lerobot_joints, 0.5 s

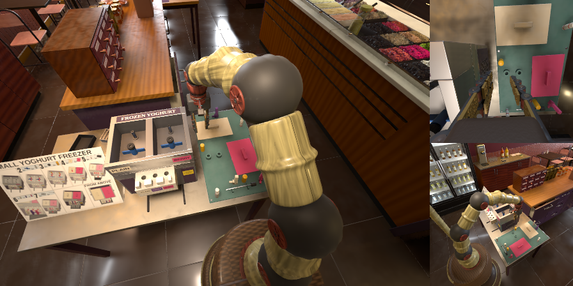R joints -11 15 26 83 0 57 11, 623 122 223, -1 0 -100, 0 -100 0, 39. Torso joints 132. Base. Camera 49 178 887, 57 -12 -81, -21 -98 0
{"j1.pos": -11.4, "j2.pos": 14.6, "j3.pos": 26.1, "j4.pos": 82.6, "j5.pos": 0.4, "j6.pos": 57.0, "j7.pos": 11.0, "grip.pos": 30, "t1.pos": 132.1, "forward.pos": 0.0, "left.pos": 0.0, "turn_left.pos": 0.0}

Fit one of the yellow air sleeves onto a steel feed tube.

{"j1.pos": -11.4, "j2.pos": 21.7, "j3.pos": 31.1, "j4.pos": 81.8, "j5.pos": 0.1, "j6.pos": 45.3, "j7.pos": 11.1, "grip.pos": 30, "t1.pos": 132.1, "forward.pos": 0.1, "left.pos": 0.0, "turn_left.pos": 0.0}
